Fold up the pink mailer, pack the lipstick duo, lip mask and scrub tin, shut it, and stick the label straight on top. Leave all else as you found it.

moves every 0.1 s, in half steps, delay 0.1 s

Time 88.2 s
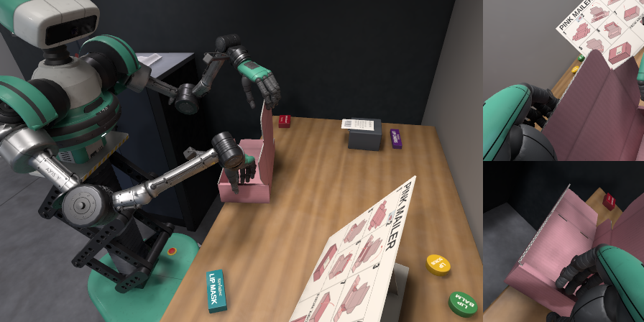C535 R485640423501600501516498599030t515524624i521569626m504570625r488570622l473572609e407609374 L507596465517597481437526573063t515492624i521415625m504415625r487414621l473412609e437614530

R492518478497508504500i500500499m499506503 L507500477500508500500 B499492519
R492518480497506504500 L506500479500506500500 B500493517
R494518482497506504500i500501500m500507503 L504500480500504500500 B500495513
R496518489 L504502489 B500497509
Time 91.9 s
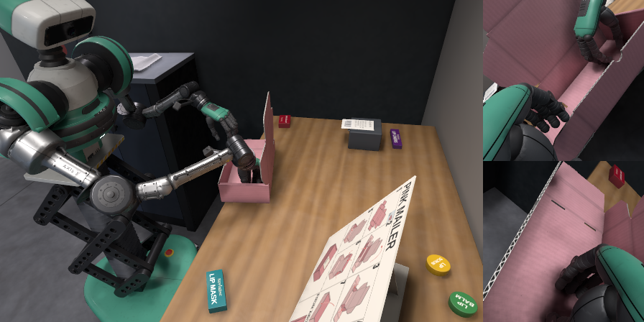C535 R493657442498600494528506596030t515524624i521567625m504570625r488570622l473572609e415612386 L471641497519597488419523554047t515484624i521422625m504422625r487421622l473420609e373634546

Ri500515502
Ri500515502
R499530496i500516502 L513522495
R499534496 L530560486
R499536496i500517502 L546574487
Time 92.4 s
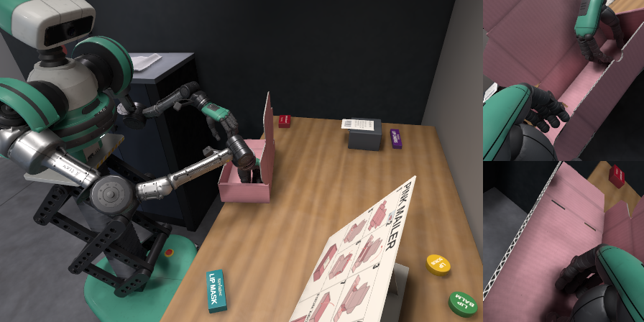C535 R493657442499600494528506596030t515524624i521567625m504570625r488570622l473572609e415612386 L472642497519597488419523554047t515484624i521422625m504422625r487421622l473420609e373634546

R501538496 L553580499
Ri500516501m500503502 L566574506504506509500i501489503m500503502e547506489
Ri501515501m500502502 L574568507505516513500i501480504m499506503r499503501
Rm500501502 L575556491507530516500i501472505m498511500r500506501
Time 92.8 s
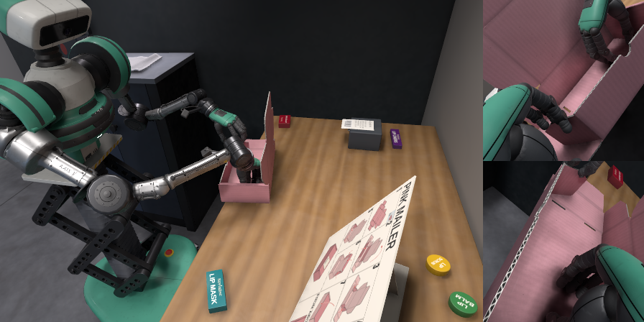C535 R492657442500600494528505596032t515524624i520570625m504572626r488570622l473572609e415612386 L481647495524596485421528555041t515484624i520442621m505413625r487417621l473420609e378635544

L574552477511540515500i501465505m497515499r500502500
Ri502516502m501503502 L563536454514546513500i502462503m495523498
L548536437518548514500i503459502m493526498r500499500
Rm501506502 L530538425519544514500i504455501m491529497r500499500
